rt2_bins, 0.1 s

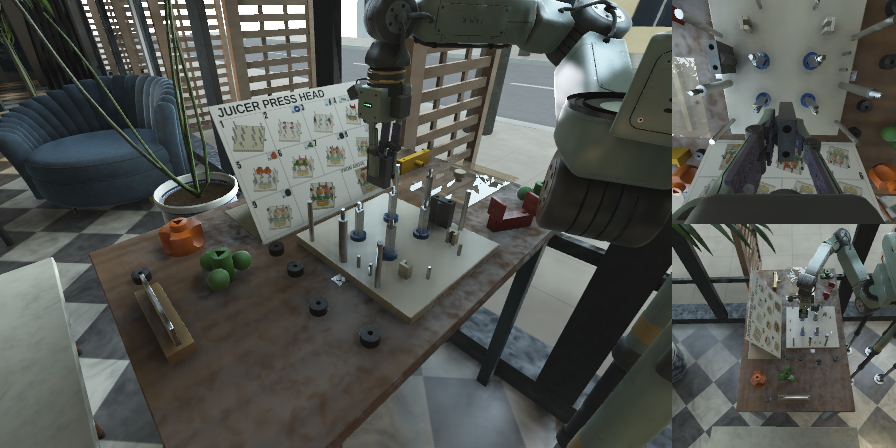R 565 14 168, 0 0 -100, -1 100 0, 22. Base. Camera 165 475 422, 64 -55 -54, -66 -75 -1

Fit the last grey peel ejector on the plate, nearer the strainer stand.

0 128 128 128 128 128 128 230 118 133 128
